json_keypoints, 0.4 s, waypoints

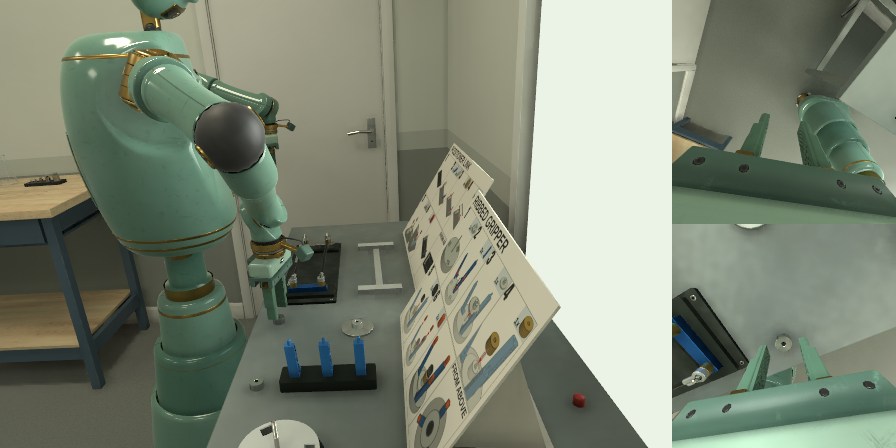R 194 -306 36, 0 -1 -100, -50 -87 1, 42. L 301 422 172, 0 0 -100, 0 -100 0, 40. Base. Camera 126 -1168 508, 22 92 -33, 96 -26 -8
{"right": {"points": [193.9, -304.1, 155.6, 209.8, -278.7, 35.4, 179.0, -332.3, 35.9]}, "left": {"points": [300.4, 421.8, 292.5, 300.5, 391.9, 172.4, 300.6, 452.1, 172.5]}, "base": [0.0, 0.0, 0.000]}

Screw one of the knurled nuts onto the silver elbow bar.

{"right": {"points": [194.0, -303.2, 134.6, 209.8, -277.6, 14.4, 179.1, -331.2, 14.8]}, "left": {"points": [300.3, 421.8, 292.3, 300.7, 392.0, 172.3, 300.8, 452.2, 172.4]}}
